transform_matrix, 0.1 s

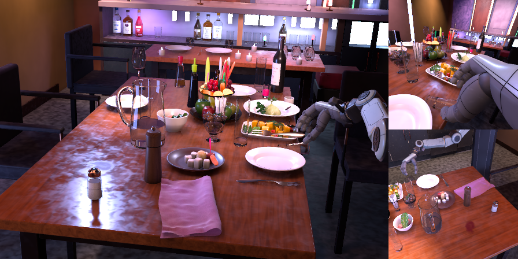R 678 -550 82, 51 25 -82, 71 -66 25, 62, tips 20 16 149, 27 97 150, 5 97 150, -16 98 145. Camera -129 836 639, 65 -68 -34, -72 -70 4
matrix: 0.475 0.714 0.515 0.678 0.712 -0.655 0.251 -0.550 0.517 0.248 -0.820 0.082; gripper: 0.062; thumb: 0.020 0.016 0.149; index: 0.027 0.097 0.150; middle: 0.005 0.097 0.150; ring: -0.016 0.098 0.145

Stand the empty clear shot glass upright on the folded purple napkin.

matrix: 0.476 0.714 0.514 0.678 0.712 -0.656 0.251 -0.551 0.516 0.247 -0.820 0.069; thumb: 0.020 0.015 0.149; middle: 0.005 0.097 0.149
